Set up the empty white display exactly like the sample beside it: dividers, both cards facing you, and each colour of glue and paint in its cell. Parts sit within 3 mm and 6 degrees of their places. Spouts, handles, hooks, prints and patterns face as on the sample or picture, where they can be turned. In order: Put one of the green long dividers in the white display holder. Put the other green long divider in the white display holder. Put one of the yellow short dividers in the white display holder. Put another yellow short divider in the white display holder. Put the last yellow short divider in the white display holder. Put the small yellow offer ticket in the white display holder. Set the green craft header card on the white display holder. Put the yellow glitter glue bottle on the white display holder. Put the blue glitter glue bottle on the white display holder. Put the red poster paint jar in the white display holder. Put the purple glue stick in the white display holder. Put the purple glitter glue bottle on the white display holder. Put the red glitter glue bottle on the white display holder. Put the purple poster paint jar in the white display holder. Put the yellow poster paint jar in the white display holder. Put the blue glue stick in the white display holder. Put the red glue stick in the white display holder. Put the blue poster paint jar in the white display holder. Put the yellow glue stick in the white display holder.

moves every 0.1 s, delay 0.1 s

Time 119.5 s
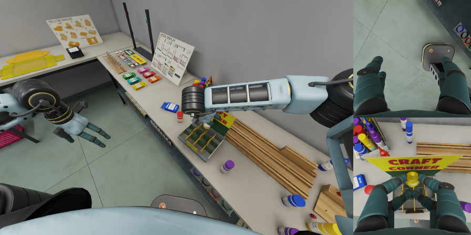C551 R535604334543581540569499427016t519485630i519517631m481505627r481494628e582539290 L414605305500600500599500486112t519566631i519434631m481434631r481566631e375551240

R498507504
hold
hold
R501500499
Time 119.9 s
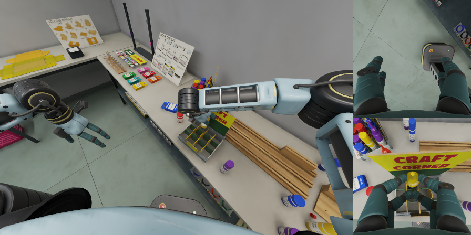C551 R533607336543581540568500427016t519485630i519517631m481505627r481494628e579541291 L414605305500600500599500486112t519566631i519434631m481434631r481566631e375551240

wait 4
R502499499
hold
hold
hold
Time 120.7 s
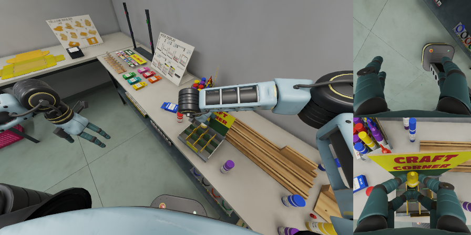C551 R533607336543581540568500427016t519485630i519517631m481505627r481494628e580541291 L414605305500600500599500486112t519566631i519434631m481434631r481566631e375551240

hold
R500505500
R500512500499500500500
R500523500
R501532500
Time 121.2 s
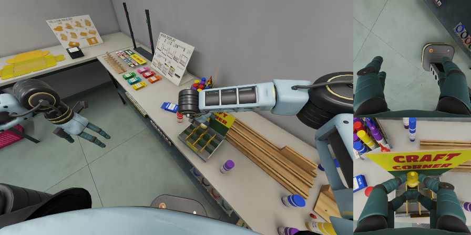C551 R533609337543581540568499427016t519485630i519517631m481505627r481494628e579542292 L414605305500600500599500486112t519566631i519434631m481434631r481566631e375551240

R501537500
R501537499500500501500
R500531498
R501522498
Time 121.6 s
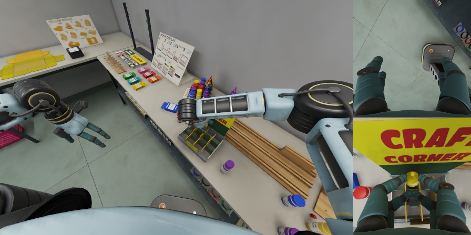C551 R533620337543581539568499427016t519485630i519517631m481505627r481494628e578547292 L414605305500600500599500486112t519566631i519434631m481434631r481566631e375551240

R501514498
R501508499
hold
hold
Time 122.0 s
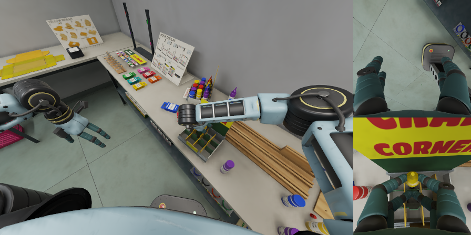C551 R533625337543581539568499427016t519485630i519517631m481505627r481494628e577550293 L414605305500600500599500486112t519566631i519434631m481434631r481566631e375551240

hold
Rt500506498i500489496m500495498r500505498
R501500499t499500500i500501500m500499500r500499500
Rt500498500i500502500m500502500r500498500
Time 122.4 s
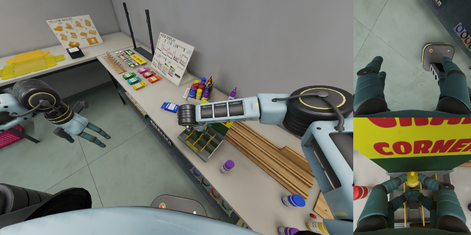C551 R533625337543581540568500427016t519485631i519517631m481506628r481493628e577550293 L414605306500600500599500486112t519566631i519434631m481434631r481566631e375551240

Rt500496500i500504500m500504500r500496500
Rt500492500i500507500m500512501r500490501
R501499499t500492500i500507500m500514502r500488502
Rt500496500i500503500m500513502r500489502
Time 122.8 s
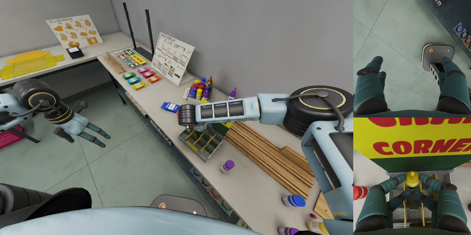C551 R533625337543581539568500427028t518478631i519523631m481513628r481487629e577550293 L414605305500600500599500486112t519566631i519434631m481434631r481566631e375551240

Rm500508502r500492502
Ri500499500m500505501
R501498499m500503501r500497501
R501491499
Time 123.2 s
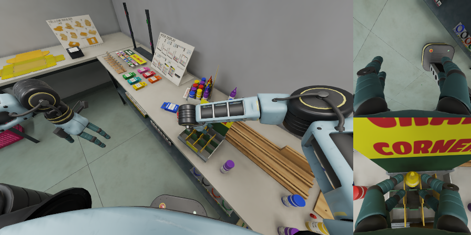C551 R533625337543581539568500427033t518476631i519525631m481523630r481477631e577550293 L414605305500600500599500486112t519566631i519434631m481434631r481566631e375551240

R501480499
R501462499
R502444498500499500500
R506432495499495500500
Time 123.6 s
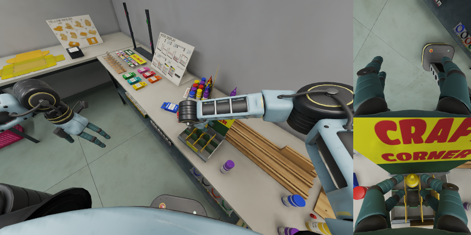C551 R534619337543581540568500427032t518476631i519524631m481524631r481477631e578548292 L414605305500600500599500486112t519566631i519434631m481434631r481566631e375551240

R513426492499492501500
R524428487499489501500
R536433483499488501500
R551445481499487501500e558475458
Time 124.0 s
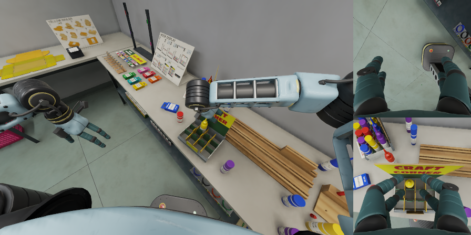C551 R537597335538582542574500433032t518476631i519524631m481524631r481476631e586538288 L414605305500600500599500486112t519566631i519434631m481434631r481566631e375551240

R563459481499487500500e565484448
R572476486499486500500
R577491491499486500500
R579505499499487500500
